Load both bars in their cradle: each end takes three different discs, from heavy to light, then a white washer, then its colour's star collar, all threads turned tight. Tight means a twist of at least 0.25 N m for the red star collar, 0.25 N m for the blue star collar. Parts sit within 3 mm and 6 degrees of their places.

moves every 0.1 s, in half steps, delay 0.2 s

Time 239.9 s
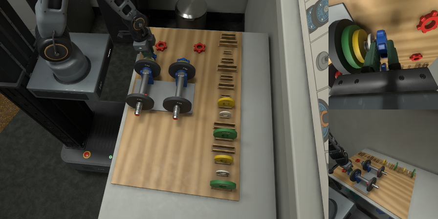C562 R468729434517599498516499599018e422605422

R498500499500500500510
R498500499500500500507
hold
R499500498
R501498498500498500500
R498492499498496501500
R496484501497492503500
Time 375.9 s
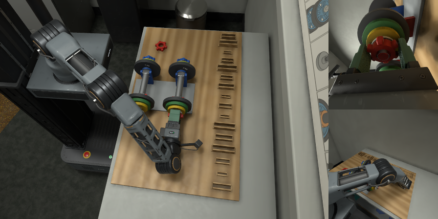C562 R494733361516500599500600499057e444672354

hold
hold
hold
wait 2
R500500500498500472500
R500500500490500430500
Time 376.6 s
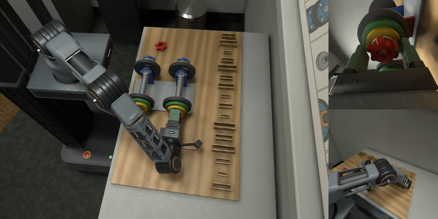C562 R494733361516500599500600499067e444672354

R500500500486500402500
R500498500484500395500
R500500500482502392500
R500500500482502392500
R500500500482500392500
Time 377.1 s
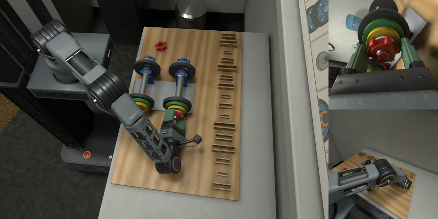C562 R494733361516500599549587492067e444673354

R500500500482500392500
R500500500484500393500
R500500500482500392500
R500500500482500392500
R500498500482500392500
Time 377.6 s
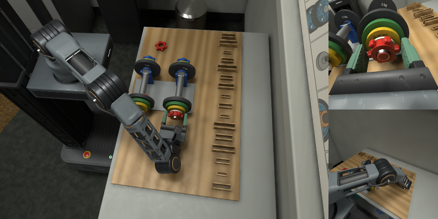C562 R494733361517500599599497483067e444672354

R500500500484500395500
R500500500482500392500
R500500500482500392500
R500500500482500394500
R500500500486500421500
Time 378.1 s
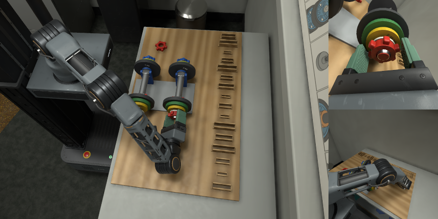C562 R494733361517500599560421489067e444672354

R500500500493498460500
hold
R500500500500500500460
R500500500502500501460
R500500500500500500460
